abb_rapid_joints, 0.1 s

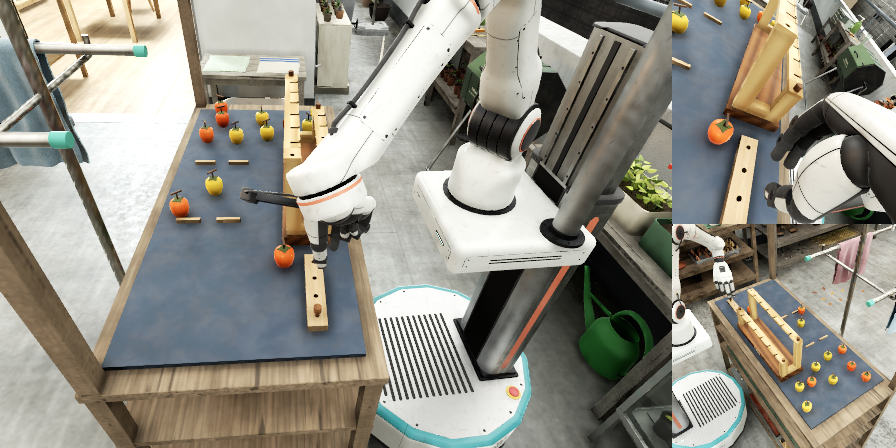R joints -36 23 107 -52 100 124, 450 165 948, 0 -3 -100, -34 -94 3, 30, tips 22 41 176, 34 91 178, 9 92 177, -14 57 94, -30 55 84. Torso joints 541. Base. Camera 536 713 1484, -14 -75 -64, -99 14 6
MoveAbsJ [-36.3,23.1,107.2,-51.8,100.2,124.5], vmax, fine, tool0;
g_MoveTo 29.5;
Set_thumb [21.6,40.7,176.2];
Set_index [33.9,91.2,177.9];
Set_middle [8.9,91.8,177.5];
Set_ring [-14.0,57.2,93.8];
Set_little [-30.0,55.3,84.3];
Set_torso [541.4];
Set_base [0.0,0.0,0.0];

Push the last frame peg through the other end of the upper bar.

MoveAbsJ [-39.8,28.9,102.1,-50.2,98.3,125.7], vmax, fine, tool0;
Set_thumb [21.6,40.8,176.2];
Set_index [34.1,91.9,178.5];
Set_middle [9.2,91.7,177.3];
Set_ring [-14.1,57.3,94.0];
Set_little [-29.5,55.2,84.2];
Set_base [0.0,-0.1,0.0];
